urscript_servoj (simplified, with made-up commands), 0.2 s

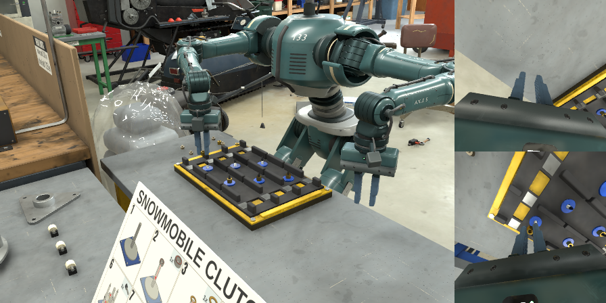R joints 90 3 -96 74 92 -84 -158, 482 47 88, 0 1 -100, -74 67 0, 12. L joints 116 96 -117 99 87 -89 -145, 345 538 102, 1 0 -100, 51 -86 0, 21. Torso joints 314. Base. Camera 1019 1070 585, -48 -78 -40, -84 54 -5
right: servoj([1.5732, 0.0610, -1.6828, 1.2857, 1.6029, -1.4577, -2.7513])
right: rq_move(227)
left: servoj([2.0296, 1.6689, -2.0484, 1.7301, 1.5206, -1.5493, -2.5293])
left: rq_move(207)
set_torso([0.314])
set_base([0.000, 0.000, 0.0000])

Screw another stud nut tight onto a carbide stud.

right: servoj([1.5690, 0.0307, -1.6779, 1.2701, 1.5997, -1.4617, -2.8059])
right: rq_move(254)
